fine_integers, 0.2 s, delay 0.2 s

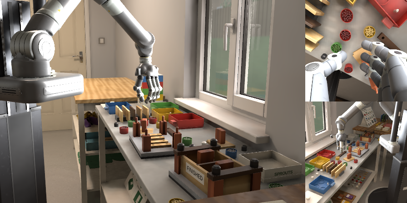R 240 531 912, 5 -2 -100, 98 -18 6, 31, tips 0 -34 176, 30 20 178, 0 21 178, -30 21 178. Base. Camera 957 -800 1176, -45 87 -18, 89 46 0
23985,53110,91210,23720,19849,474,3105,0,-3378,17607,3034,2009,17803,0,2057,17808,-3034,2138,17785,0,0,0

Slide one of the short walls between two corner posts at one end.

18261,63165,90653,17177,25941,777,1311,0,-2210,17509,3034,1614,17753,0,1628,17759,-3034,1654,17739,1,0,5
